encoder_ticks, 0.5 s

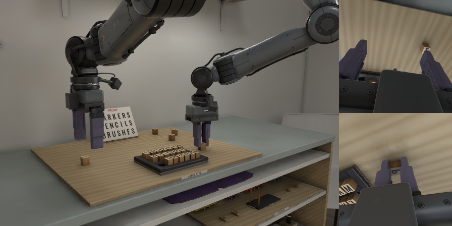R joints -23 17 -27 99 -11 -71 54, 218 -152 34, 0 0 -100, -21 -98 0, 19. L joints -34 0 -9 114 30 -79 68, 220 226 104, 0 0 -100, 100 0 0, 94. Torso joints 761. Base. Camera -478 503 296, 79 -59 -17, -60 -80 0
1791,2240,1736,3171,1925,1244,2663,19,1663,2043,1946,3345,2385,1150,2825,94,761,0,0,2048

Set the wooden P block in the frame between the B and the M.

1757,2232,1741,3261,1966,1179,2707,9,1663,2043,1946,3345,2385,1149,2825,94,761,0,0,2048
